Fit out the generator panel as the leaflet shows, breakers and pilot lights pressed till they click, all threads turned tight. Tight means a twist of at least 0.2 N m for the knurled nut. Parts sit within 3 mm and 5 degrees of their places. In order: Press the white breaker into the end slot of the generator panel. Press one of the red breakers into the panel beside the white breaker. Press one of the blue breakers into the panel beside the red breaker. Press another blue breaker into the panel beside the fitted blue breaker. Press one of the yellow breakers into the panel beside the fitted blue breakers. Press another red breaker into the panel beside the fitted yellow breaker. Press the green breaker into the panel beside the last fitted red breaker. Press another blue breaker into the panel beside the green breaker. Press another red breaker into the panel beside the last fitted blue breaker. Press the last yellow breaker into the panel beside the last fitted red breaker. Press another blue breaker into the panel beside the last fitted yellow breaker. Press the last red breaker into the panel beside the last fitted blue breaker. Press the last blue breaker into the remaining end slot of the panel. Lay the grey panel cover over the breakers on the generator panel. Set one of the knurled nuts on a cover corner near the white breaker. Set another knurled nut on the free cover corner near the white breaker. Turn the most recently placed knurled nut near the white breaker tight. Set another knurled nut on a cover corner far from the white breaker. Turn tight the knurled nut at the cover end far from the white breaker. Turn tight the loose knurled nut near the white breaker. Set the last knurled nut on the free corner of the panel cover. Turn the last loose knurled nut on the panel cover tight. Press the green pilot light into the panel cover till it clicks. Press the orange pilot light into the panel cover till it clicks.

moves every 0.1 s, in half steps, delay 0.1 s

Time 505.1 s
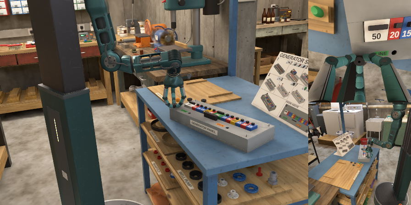C519 R517624585500600499482499402020t500481652i515509652m484509651e448563570

R496502500500614500500
R496502500500612500500
R496502500501604498500
R497502501499590497500
R497500501499554497500
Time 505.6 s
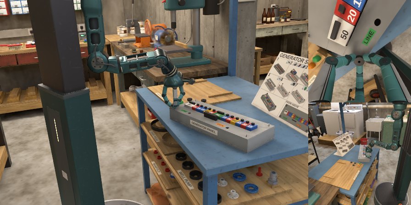C519 R516624585500600500410500456020t500481652i515509652m484509651e435563569

R497500501500522500500
hold
R499502502500500500500
hold
hold
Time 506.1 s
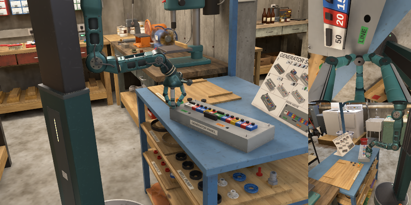C519 R516624585500600500407500464020t500481652i515509652m484509651e435563568

Rt500497499i499500498m500500498
Rt500494498i504502499m496502499
Ri504502499m496502499
Rt500492499i504502499m496502499
Rt500496501i506503500m494504500
